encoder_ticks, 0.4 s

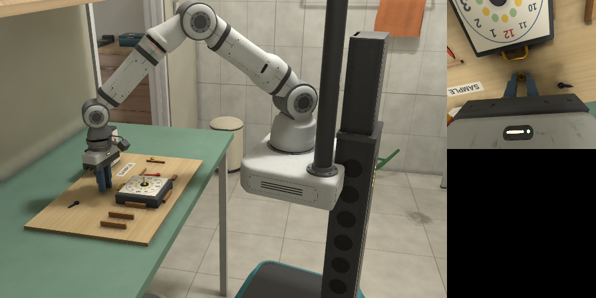R joints -44 46 88 0 46 40, 494 421 29, 0 0 -100, -8 100 0, 18. Torso joints 485. Camera -309 1289 626, 40 -83 -39, -90 -43 -1
1546,2573,3054,2047,2567,2501,18,485

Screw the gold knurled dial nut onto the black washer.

1533,2507,3093,2047,2593,2235,0,486
